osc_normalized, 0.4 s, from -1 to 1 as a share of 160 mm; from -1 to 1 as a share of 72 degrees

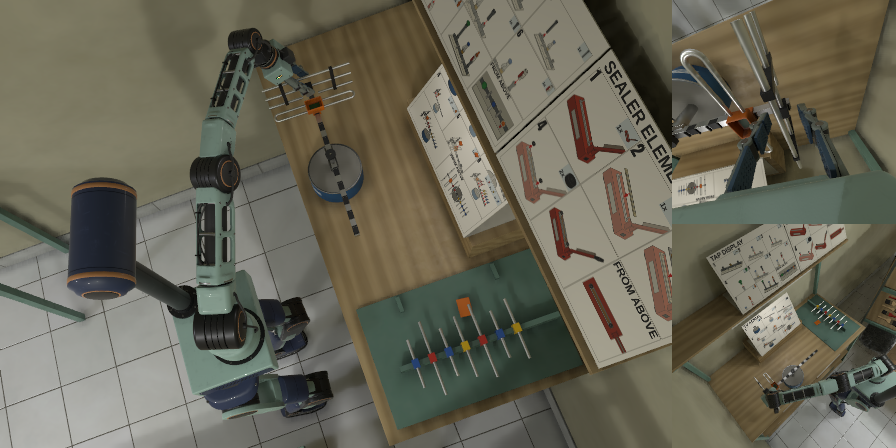R 428 620 199, 40 -2 -92, 5 100 0, 49. Base. Camera 370 -372 1782, 0 33 -94, 94 -32 -11

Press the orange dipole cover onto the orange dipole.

[-0.037, 0.004, 0.076, 0.000, 0.000, 0.000, 0.30, 0.000, 0.000, 0.000]
